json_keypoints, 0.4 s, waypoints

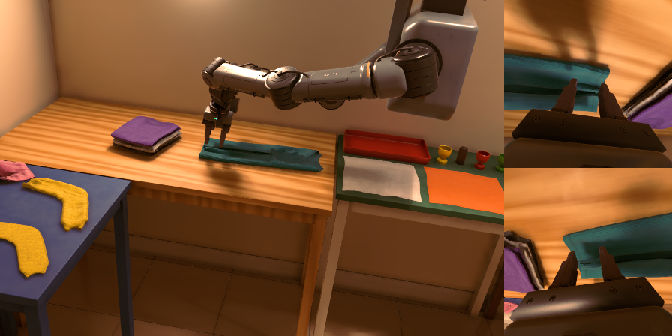R 657 -104 872, 9 17 -98, -98 -18 -12, 42. L 636 10 873, 14 -12 -98, 98 18 12, 42. Base. Camera 92 1498 1628, 23 -85 -47, -95 -30 7
{"right": {"points": [645.5, -124.7, 990.2, 687.0, -98.9, 876.3, 626.4, -109.8, 868.6]}, "left": {"points": [618.6, 25.2, 990.4, 665.7, 15.7, 876.2, 605.4, 4.8, 868.9]}, "base": [0.0, 0.0, 0.000]}

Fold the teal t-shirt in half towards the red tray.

{"right": {"points": [645.8, -124.9, 990.9, 687.3, -99.1, 877.0, 626.8, -110.0, 869.4]}, "left": {"points": [618.8, 25.0, 991.2, 665.9, 15.4, 877.0, 605.6, 4.4, 869.7]}, "base": [0.0, 0.1, 0.000]}
